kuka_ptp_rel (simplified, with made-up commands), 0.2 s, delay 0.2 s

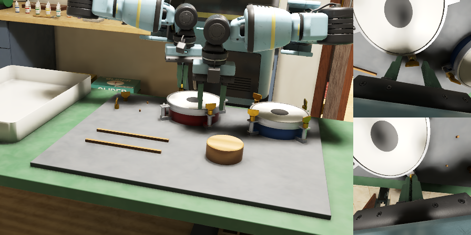R joints 134 30 -92 136 -79 85 -96, 316 -93 86, -1 -1 -100, 35 -94 1, 3. L joints 133 18 -97 100 -79 85 -88, 471 30 84, -1 0 -100, -19 98 0, 47. Torso joints 358. Base. Camera 1582 205 489, -90 -22 -37, -25 97 5

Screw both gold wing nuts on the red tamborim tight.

R: PTP_REL {A1 1.62, A2 -0.20, A3 -2.10, A4 -0.02, A5 0.46, A6 -1.78, A7 24.89}
R: GRIP(0.0)
L: PTP_REL {A1 0.81, A2 -0.21, A3 -1.50, A4 -0.02, A5 0.75, A6 -1.26, A7 24.98}
SET_torso({t1 2.1})
